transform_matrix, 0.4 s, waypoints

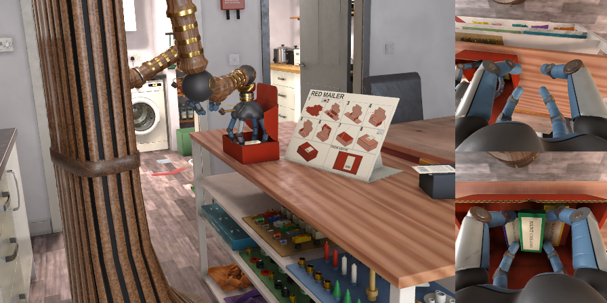R 541 -28 54, 0 0 -100, 90 44 0, 89, tips 0 -55 179, 55 0 178, 0 54 178, -55 0 179. L 503 200 180, 16 -19 -97, -47 85 -24, 60, tips 0 40 179, 40 0 179, 0 -39 179, -39 0 179. Base. Camera -727 -1536 512, 59 77 -24, 79 -62 -5
right matrix: -0.436 0.900 0.001 0.541 0.900 0.436 0.001 -0.028 0.001 0.002 -1.000 0.054; gripper: 0.089; thumb: 0.000 -0.055 0.179; index: 0.055 0.000 0.178; middle: 0.000 0.054 0.178; ring: -0.055 0.000 0.179
left matrix: -0.871 -0.465 0.157 0.503 -0.489 0.851 -0.192 0.200 -0.044 -0.244 -0.969 0.180; gripper: 0.060; thumb: 0.000 0.040 0.179; index: 0.040 0.000 0.179; middle: 0.000 -0.039 0.179; ring: -0.039 0.000 0.179
base: 0.000 0.000 0.000

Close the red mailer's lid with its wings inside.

right matrix: -0.437 0.900 0.001 0.537 0.900 0.437 0.001 -0.027 0.001 0.001 -1.000 0.085; gripper: 0.090; index: 0.054 -0.001 0.178
left matrix: -0.871 -0.465 0.157 0.503 -0.489 0.851 -0.192 0.201 -0.044 -0.244 -0.969 0.180; thumb: 0.000 0.039 0.179; index: 0.039 0.000 0.178
